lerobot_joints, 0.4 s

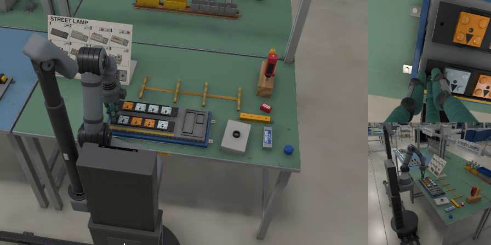R joints -72 68 16 129 -11 41 121, 382 169 66, 0 -1 -100, 81 -59 0, 13. Torso joints 688. Base. Camera -784 -263 1453, 65 6 -76, 14 -99 3
{"j1.pos": -72.0, "j2.pos": 67.5, "j3.pos": 15.7, "j4.pos": 129.2, "j5.pos": -11.1, "j6.pos": 40.9, "j7.pos": 120.7, "grip.pos": 10, "t1.pos": 688.0, "forward.pos": 0.0, "left.pos": 0.0, "turn_left.pos": 0.0}

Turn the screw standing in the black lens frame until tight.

{"j1.pos": -68.6, "j2.pos": 63.4, "j3.pos": 14.6, "j4.pos": 131.1, "j5.pos": -10.9, "j6.pos": 40.2, "j7.pos": 67.7, "grip.pos": 10, "t1.pos": 688.1, "forward.pos": 0.0, "left.pos": 0.0, "turn_left.pos": 0.0}
